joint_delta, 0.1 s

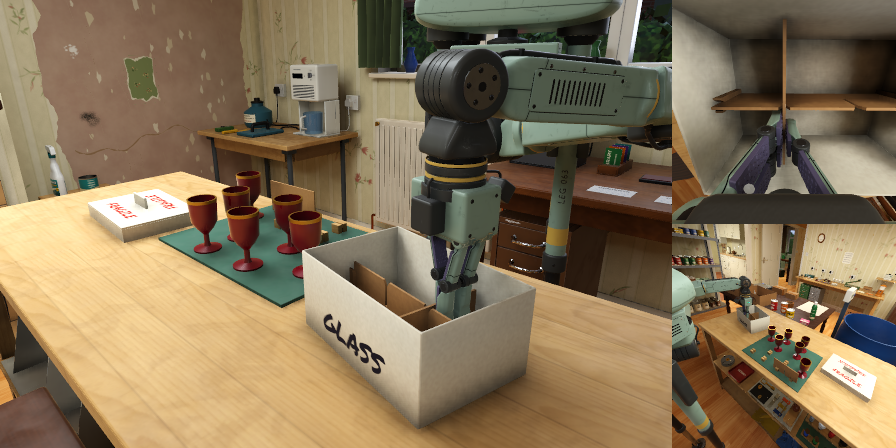R joints -52 104 83 93 -104 -96 -10, 754 32 927, 0 0 -100, -55 -83 0, 3. Torso joints 618. Base. Camera 1253 134 1208, -85 -41 -34, -43 90 -3

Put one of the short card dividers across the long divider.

R502510486491491485502514 B500500500
